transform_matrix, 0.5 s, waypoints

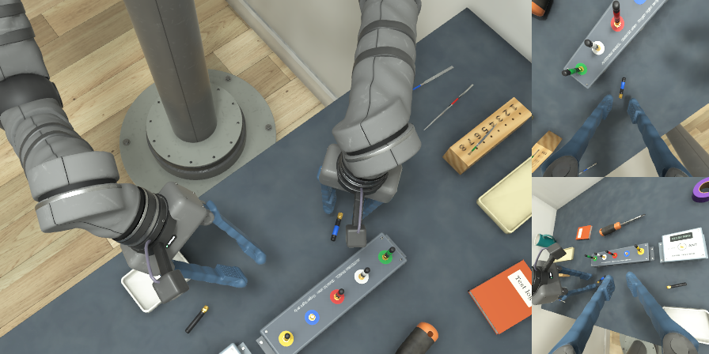R 663 -126 156, 41 49 -77, 29 -87 -40, 24. L 636 63 54, 0 0 -100, -73 -68 0, 30. Camera 801 -167 821, -33 18 -93, 48 88 0
right matrix: 0.863 0.294 0.411 0.663 0.063 -0.869 0.490 -0.126 0.501 -0.397 -0.769 0.156; gripper: 0.024
left matrix: 0.685 -0.729 -0.002 0.636 -0.729 -0.685 0.001 0.063 -0.002 0.001 -1.000 0.054; gripper: 0.030

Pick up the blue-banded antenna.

right matrix: 0.859 0.314 0.404 0.662 0.078 -0.861 0.503 -0.127 0.506 -0.400 -0.764 0.157
left matrix: 0.679 -0.734 0.001 0.636 -0.734 -0.679 0.000 0.062 0.000 -0.001 -1.000 0.047
